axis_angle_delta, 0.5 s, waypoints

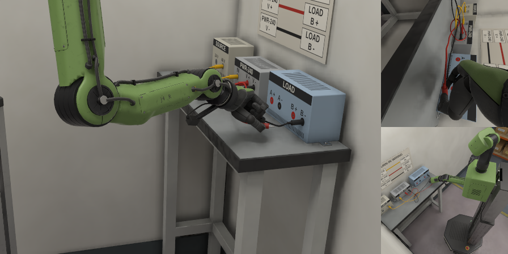R 503 -291 32, 54 -60 -59, 75 66 2, 2, tips 18 34 106, 19 59 107, 6 43 68, -10 40 60. Base. Camera -393 -1028 460, 62 70 -36, 76 -65 4

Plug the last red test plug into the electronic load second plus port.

position: 2.4 -0.8 3.3; rotation: -0.78 0.54 0.33 24.6; gripper: 0.0; thumb: 0.1 0.3 -0.2; index: 0.0 -0.2 -0.1; middle: 0.0 0.1 -0.2; ring: 0.0 0.1 -0.2
base: 0.0 0.0 0.0
